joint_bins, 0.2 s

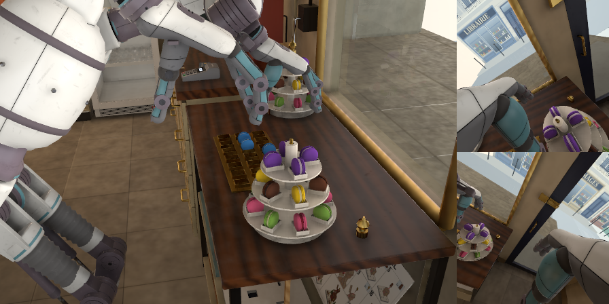R joints 56 79 23 114 86 -107 20, 503 -547 1302, -1 0 -100, 100 1 -1, 119, tips 21 -14 152, 30 130 154, 6 130 155. L joints 133 8 -88 99 69 -100 101, 674 -198 1153, 0 0 -100, -98 -21 0, 119, tips 21 13 152, 34 -129 153, 9 -130 154. Torso joints 428. Base. Camera 532 -1166 1563, 0 88 -47, 100 -2 -4

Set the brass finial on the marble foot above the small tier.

128 128 127 128 128 128 128 255 128 128 128 128 128 128 128 128 128 126 130 130 123 123 145 99 225 128 120 129 128 137 129 128 134 127 128 128 128 128
